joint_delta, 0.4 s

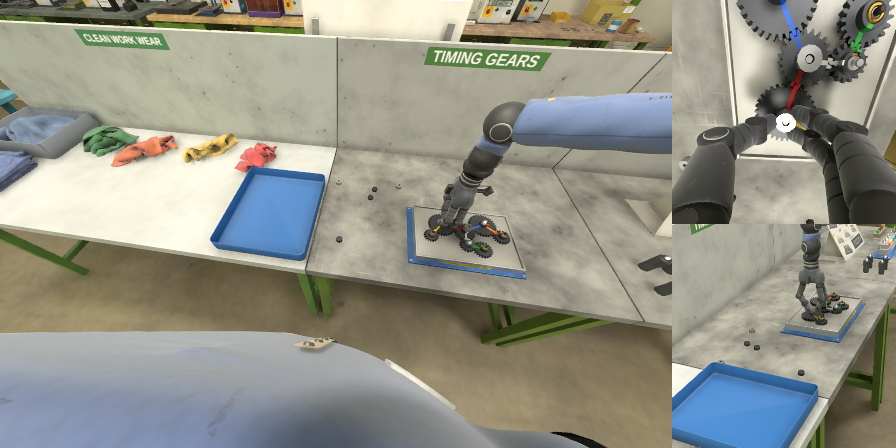R joints 102 34 -118 108 -67 3 -29, 719 -169 74, 0 0 -100, -98 -20 0, 14, tips 0 -20 176, 15 18 178, -15 15 177. Torso joints 717. Base. Camera 126 22 714, 55 21 -81, 35 -93 0

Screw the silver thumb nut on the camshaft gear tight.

R475513540497464487920486t500531484i500475490m500478490 T499 B500500500
